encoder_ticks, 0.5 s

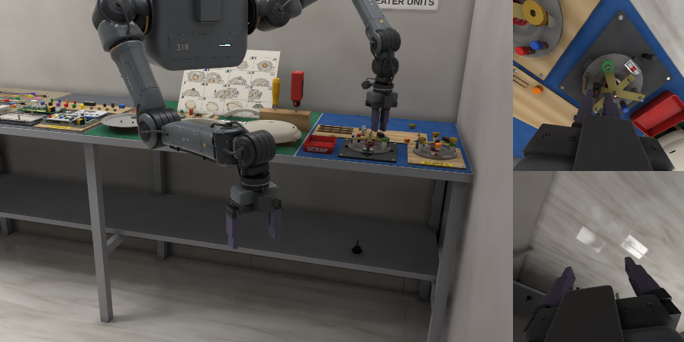R joints 30 -7 -11 69 0 -100 13, 587 -120 -2, 0 0 -100, 0 -100 0, 94. L joints 14 117 -60 116 -40 7 88, 215 587 80, 0 0 -100, -23 -97 0, 22. Torso joints 538. Base. Camera 1499 -656 531, -81 48 -34, 50 86 2
2390,1972,1922,2835,2043,911,2200,94,2210,3375,1360,3370,1591,2123,3053,22,538,0,0,2048

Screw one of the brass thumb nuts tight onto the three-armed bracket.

2390,1973,1921,2835,2043,912,2200,94,2290,3512,1097,3553,1749,2030,3297,35,538,0,0,2048
